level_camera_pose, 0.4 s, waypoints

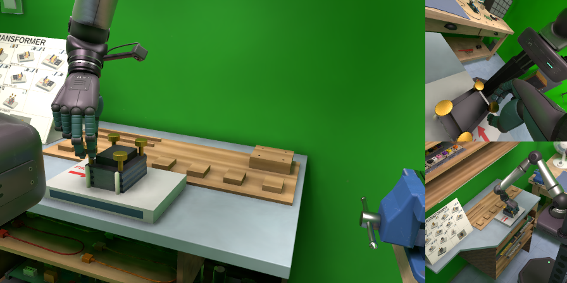R -216 251 613, 1 100 0, 9 0 -100, 30, tips 15 24 124, 24 70 125, 6 69 126, -10 40 66, -22 39 59. Base. Camera 361, 2 34 94, 100 -6 0
R446563403501600500509500400030t500500500i500500500m500500500r500500500l500500500 B500500500

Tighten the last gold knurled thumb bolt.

R446563403501600500474500404003t500510501i500489500m500490500
